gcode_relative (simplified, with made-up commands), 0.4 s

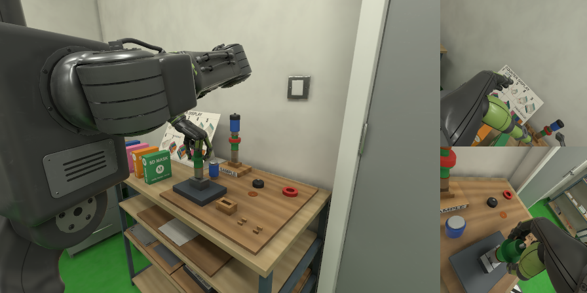R 462 -79 961, 1 0 -100, 16 -99 1, 40, tips 6 20 123, 26 75 125, 6 76 125, -10 40 59, -21 40 54. L 430 300 1219, 53 -81 -25, -84 -54 -3, 96, tips 15 12 123, 21 -106 124, 4 -106 125, -13 -107 122, -28 -104 102. Base. Camera -175 -440 1213, 88 38 -29, 39 -92 -1

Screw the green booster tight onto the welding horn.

T1 G91 G1 X-1.2 Y0.4 Z0.3 A0.1 B0.1 C-10.5 S24.5
T1 M100 (thumb) 4.7 -10.4 5.1
T1 M100 (index) 0.3 5.7 2.4
T1 M100 (middle) 0.2 5.5 2.7
T1 M100 (ring) 0.1 1.1 -2.1
T1 M100 (little) -0.5 1.2 -2.3
T2 G91 G1 X-1.1 Y-0.3 Z0.5
